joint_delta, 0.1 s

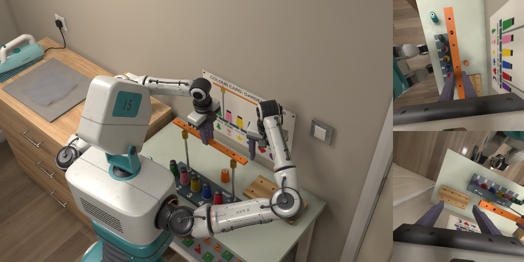R joints 120 58 -93 99 107 -106 35, 443 -309 326, 8 2 -100, -14 99 1, 90. L joints 114 1 -88 74 109 -96 -23, 445 -60 303, 7 -2 -100, 99 -13 7, 21. Torso joints 360. Base. Camera -547 -761 1554, 57 43 -70, 56 -83 -6

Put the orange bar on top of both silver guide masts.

L498502499503498502505479
